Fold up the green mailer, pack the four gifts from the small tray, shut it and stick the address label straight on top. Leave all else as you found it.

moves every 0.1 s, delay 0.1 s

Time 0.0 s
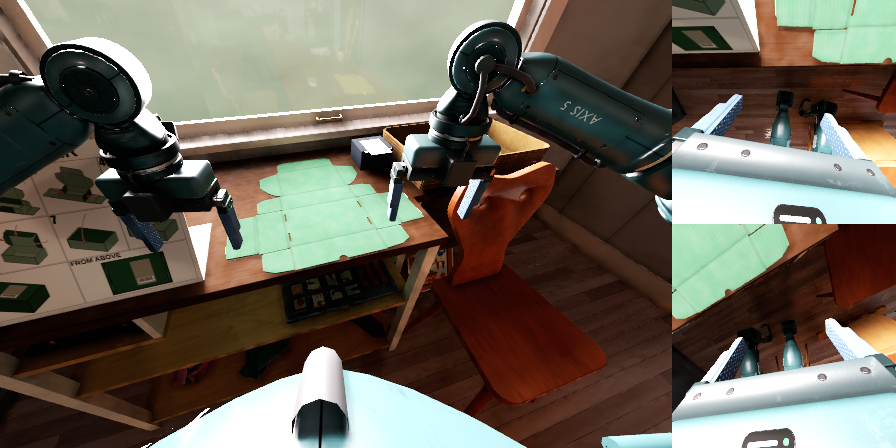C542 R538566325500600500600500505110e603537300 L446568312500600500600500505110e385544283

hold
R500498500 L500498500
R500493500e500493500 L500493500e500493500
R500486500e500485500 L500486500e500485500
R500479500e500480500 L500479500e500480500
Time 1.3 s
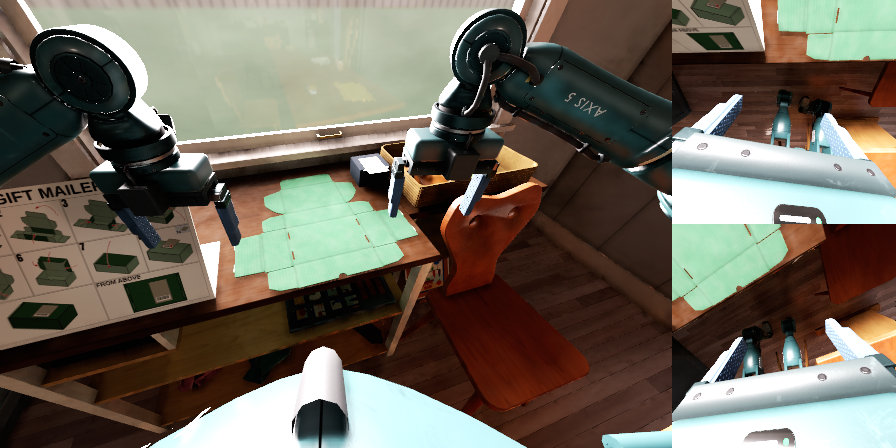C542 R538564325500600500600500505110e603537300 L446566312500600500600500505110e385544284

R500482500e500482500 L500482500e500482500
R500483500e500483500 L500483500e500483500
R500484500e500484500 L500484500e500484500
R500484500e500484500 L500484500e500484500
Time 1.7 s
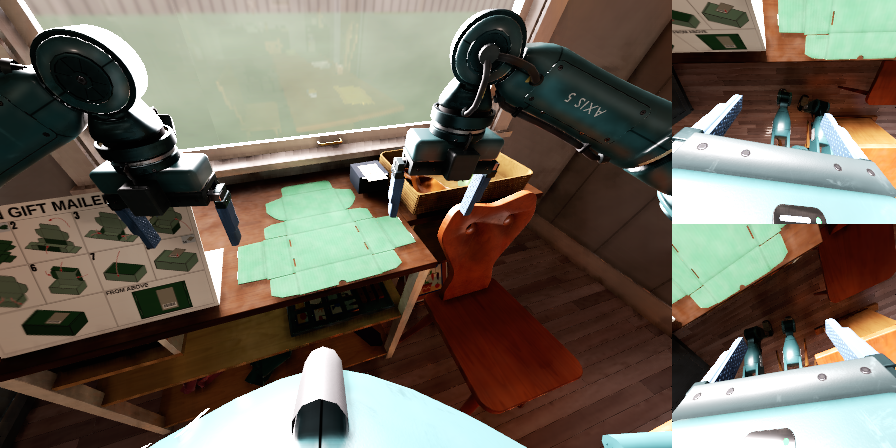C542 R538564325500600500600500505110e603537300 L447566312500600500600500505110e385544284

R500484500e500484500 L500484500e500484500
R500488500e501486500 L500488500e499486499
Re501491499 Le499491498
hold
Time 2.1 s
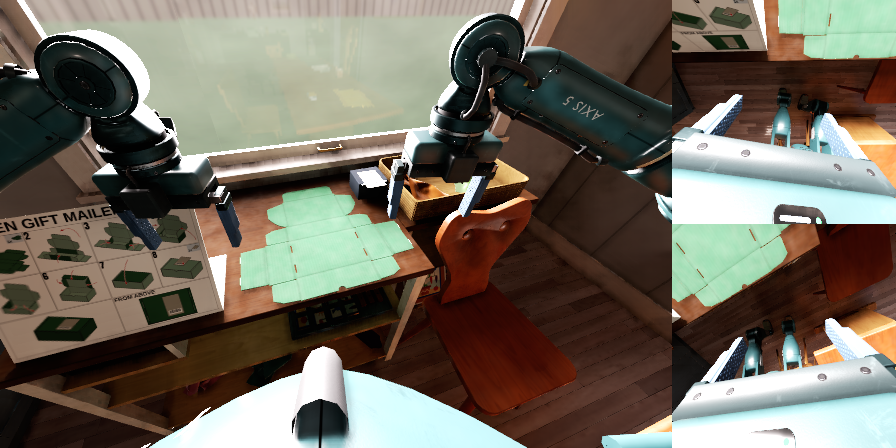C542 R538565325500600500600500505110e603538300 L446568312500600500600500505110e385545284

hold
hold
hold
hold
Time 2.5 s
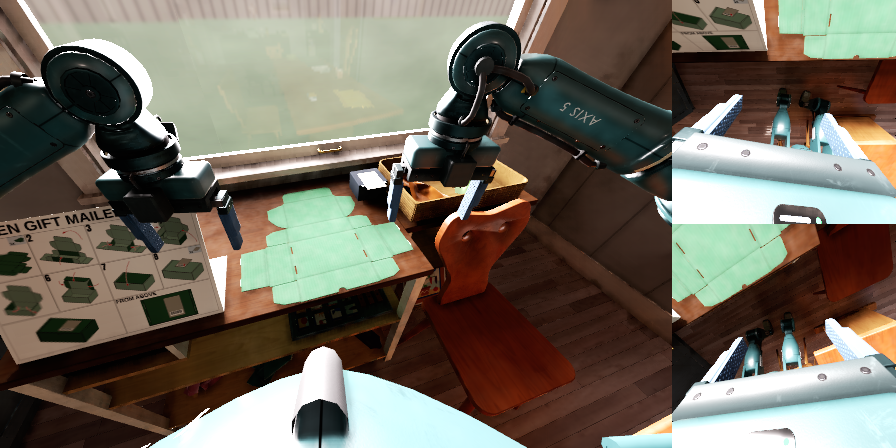C542 R538566325500600500600500505110e603537300 L446568312500600500600500505110e384544283

B500499501
B501499502
B502498504
B503496506
B503495507
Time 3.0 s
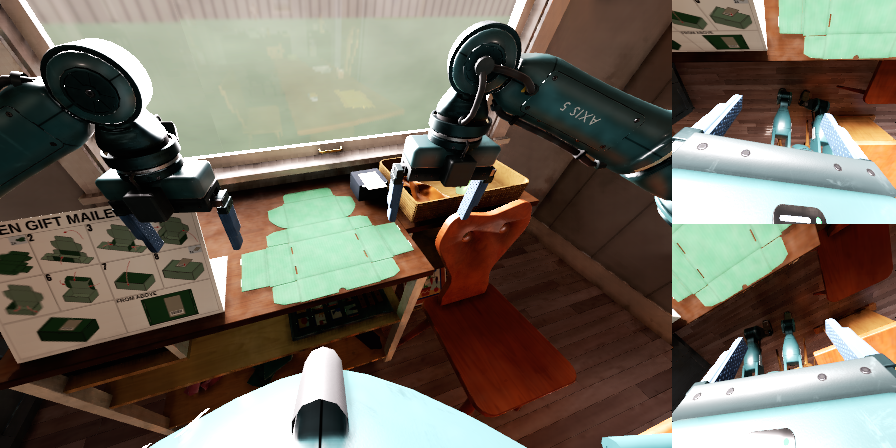C542 R538566325500600500600500505110e603537300 L446568312500600500600500505110e384544283

B504494508
B504494510
B505493511
B505493512
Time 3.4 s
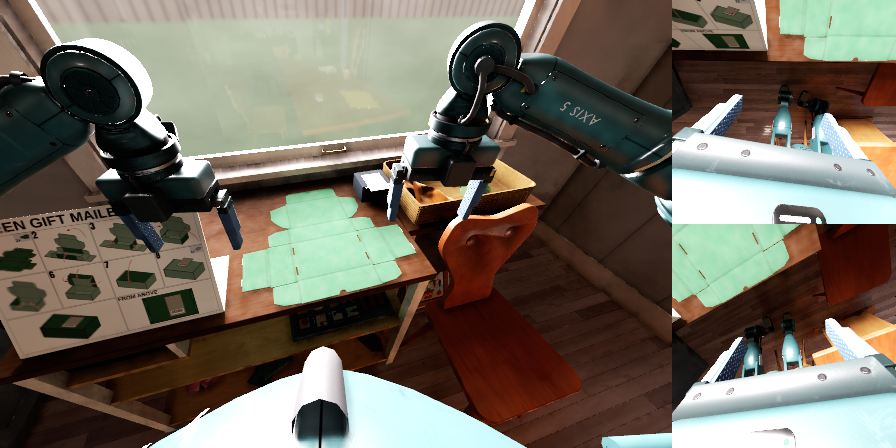C542 R538566325500600500600500505110e603537300 L446568312500600500600500505110e384544283

B506492513
B506491514
B506491513
B506491513
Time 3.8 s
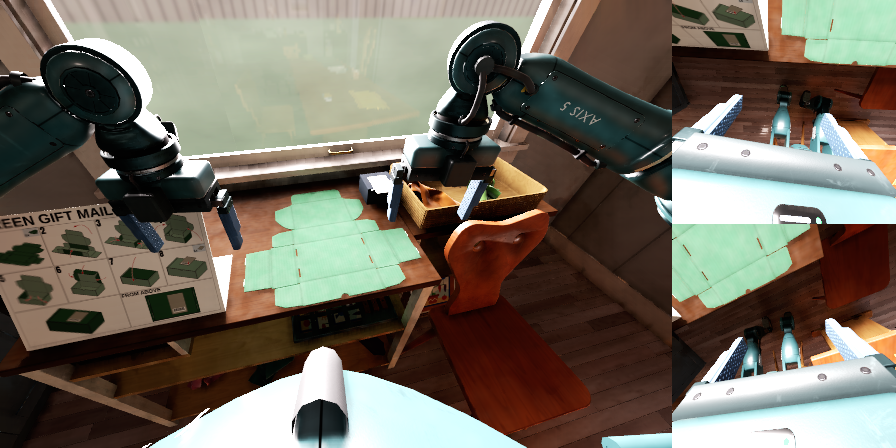C542 R538566325500600500600500505110e603537300 L447568312500600500600500505110e385544283

B506492514
B506492514
B506492513
B506492512
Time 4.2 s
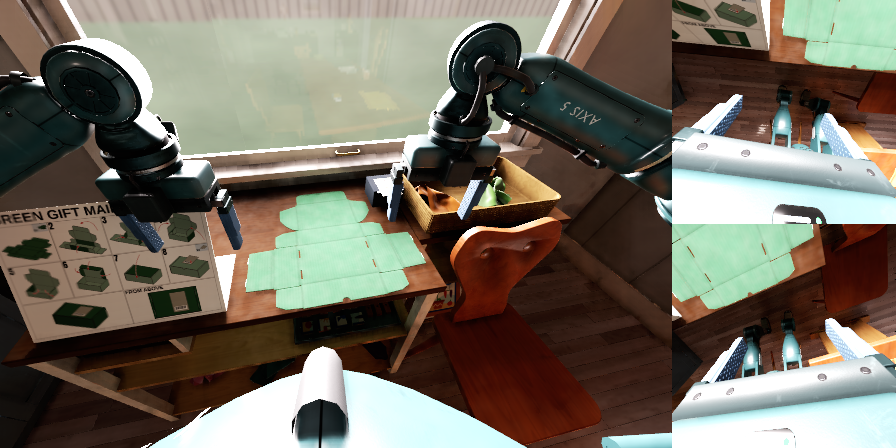C542 R538566325500600500600500505110e603537300 L446568312500600500600500505110e385544283

B505493511
B504493510
B504494509
B503495507
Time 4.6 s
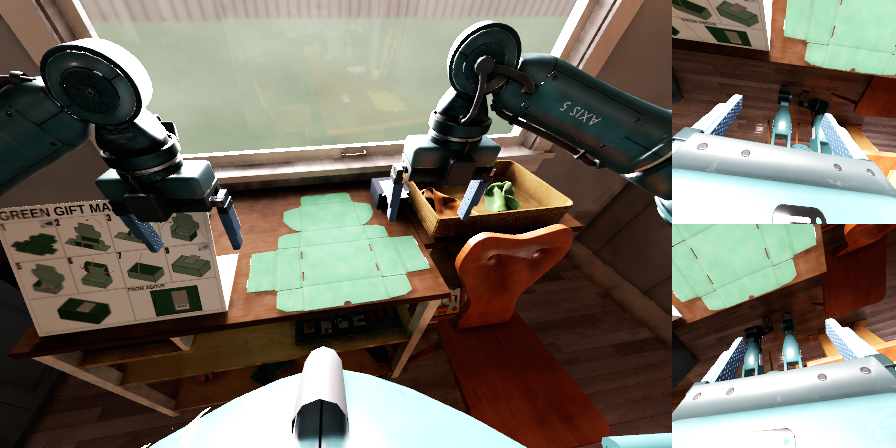C542 R538566325500600500600500505110e603537300 L446568312500600500600500505110e385544283

B503496506
B502497505
hold
hold
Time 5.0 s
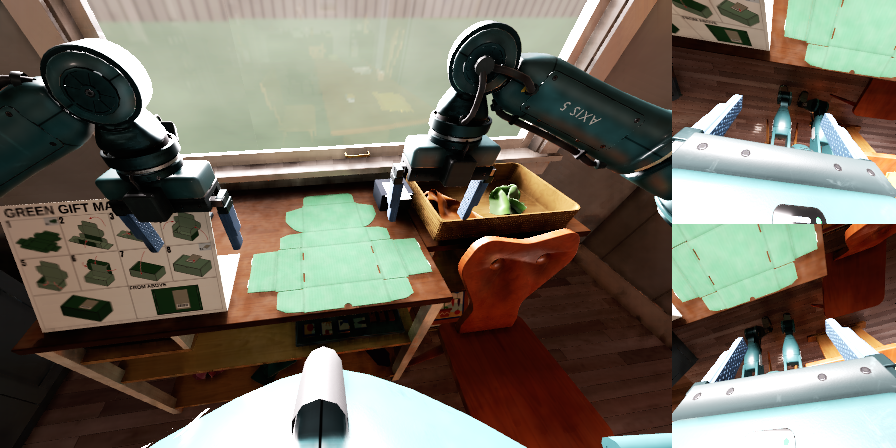C542 R538566325500600500600500505110e603537300 L446568312500600500600500505110e384544283

hold
hold
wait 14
B503500505
B513502519
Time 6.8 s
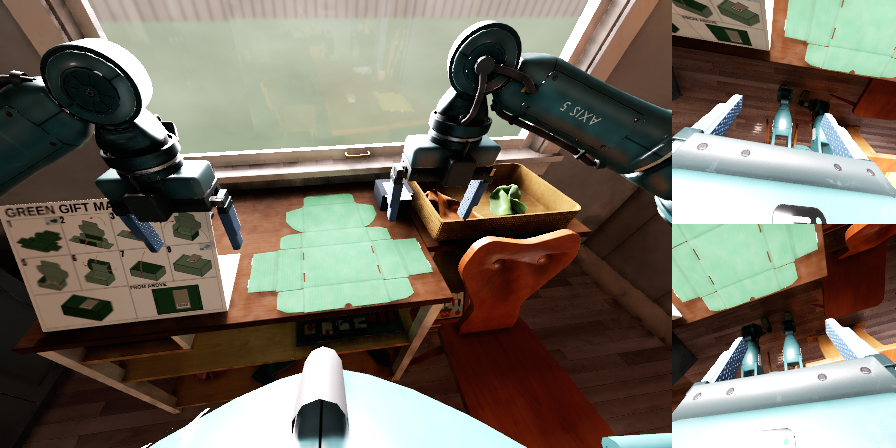C542 R538566325500600500600500505110e603537300 L446568312500600500600500505110e385544283

B526504537
B535506550
B537506552
B530505544
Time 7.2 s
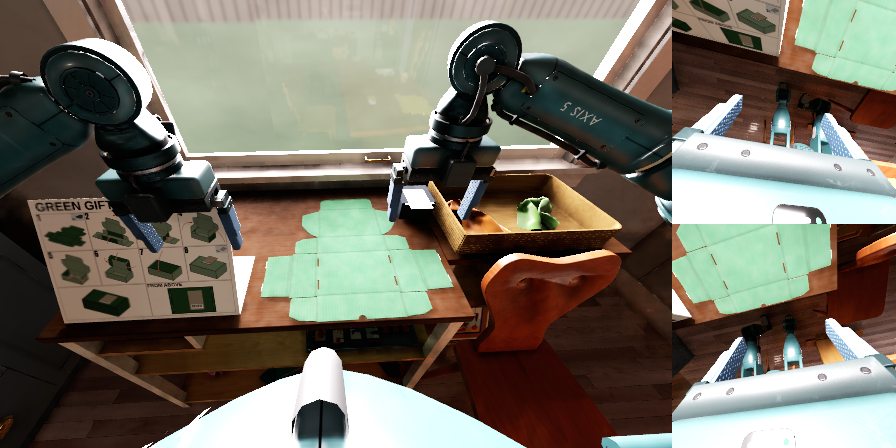C542 R538566326500600500600500505110e601537304 L446568312500600500600500505110e383544283

B518503527
hold
hold
hold
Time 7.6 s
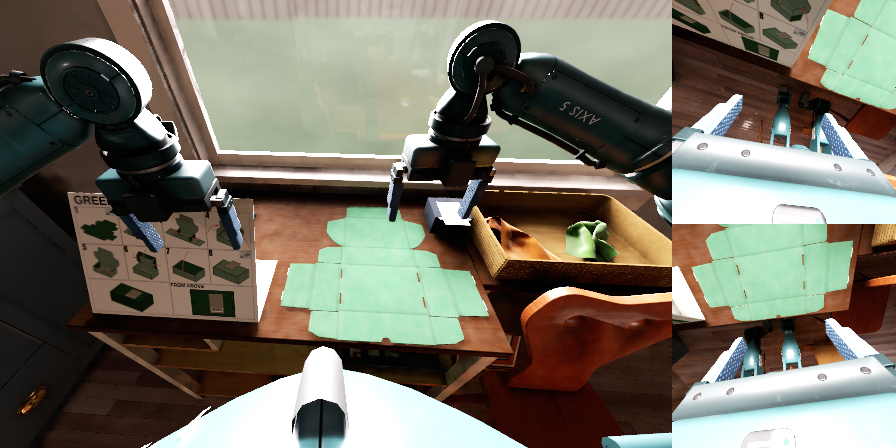C542 R538566325500600500600500505110e603537299 L447568312500600499600500505110e385544283

hold
hold
hold
hold
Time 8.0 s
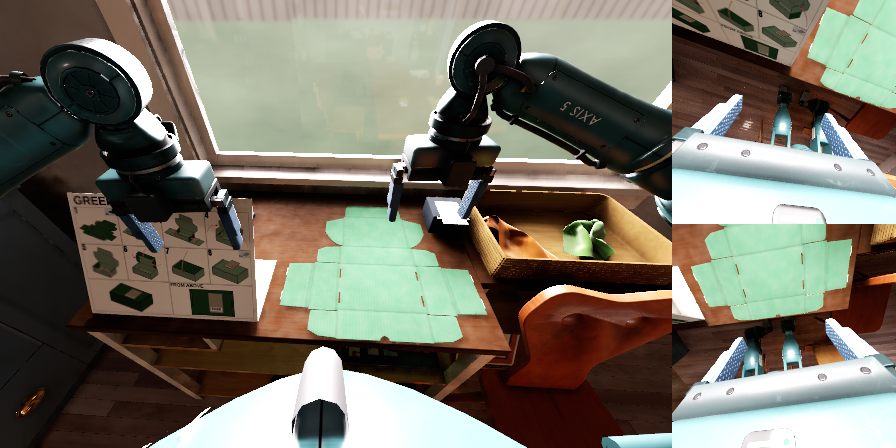C542 R538566325500600500600500505110e603537300 L446568312500600500600500505110e384544283

hold
R498501499499501501500
R494502497498502503500
R490504494496503505500
R486505491494504508500e501502499
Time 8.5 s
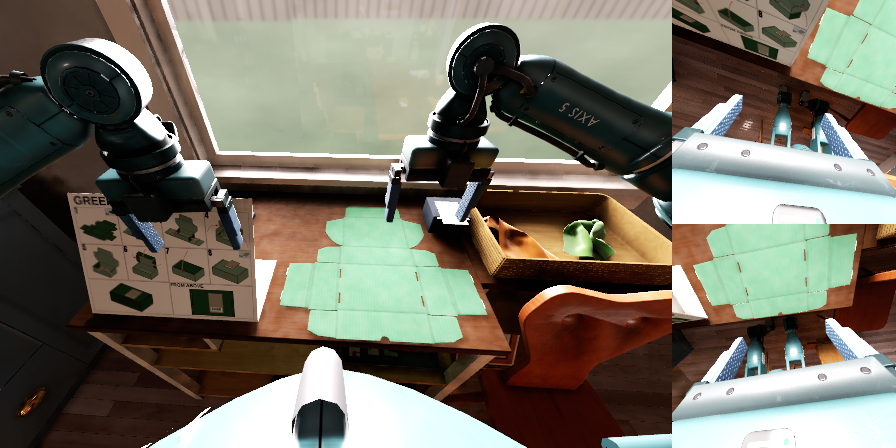C542 R537567325497600498600503503110e603538300 L446568312500600500600500505110e384544283

R481505488492505510500e501501499
R477504485490507512500e502505499
R473503481487510514500e501507500
R470501479483512515500e502507499
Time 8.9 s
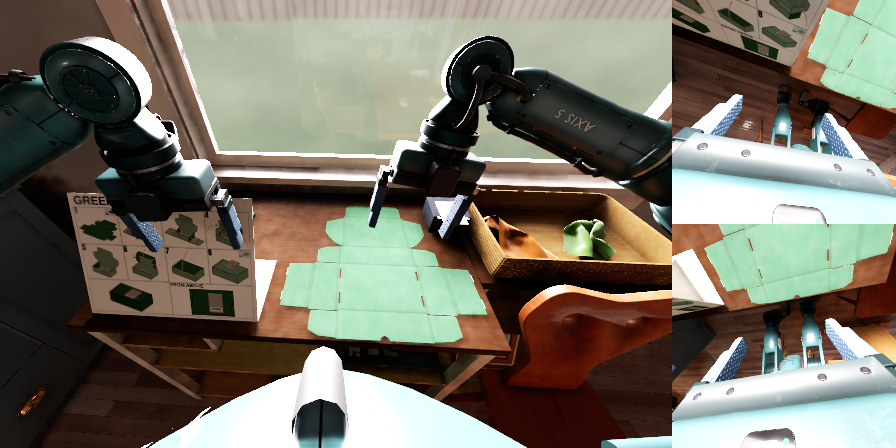C542 R528569319481597486598518493110e603540300 L447568312500600500600500505110e385544283

R467497478480514516500e502506499
R464492477477517517500e501508499
R462486477473519518500e502510498
R462480479468521518500e503512497
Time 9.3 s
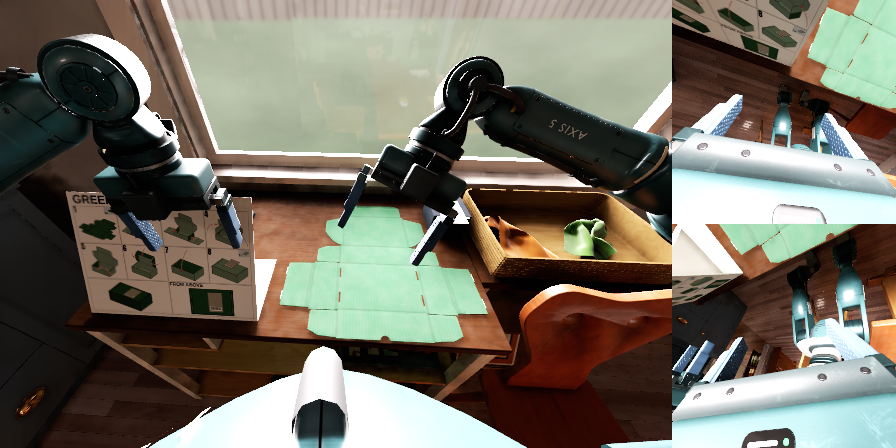C542 R514566309454582465587533463110e604541299 L446567312500600499600500505110e385544283

R463474484464523516500e503511497
R465469491459525515500e504511496
R467464500455526514500e504511496
R471462510450527512500e503512496
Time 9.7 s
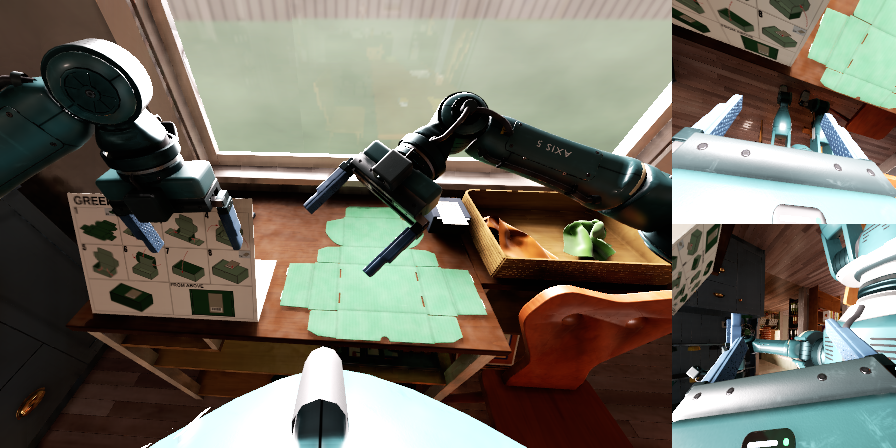C542 R498555303424544451560517422110e605547298 L446568312500600500600500505110e385544283

R476463521445527511500e503515495
R481469533441526509500e503515495
R487478544437525508500e503514495
R492489553434525507500e502514495
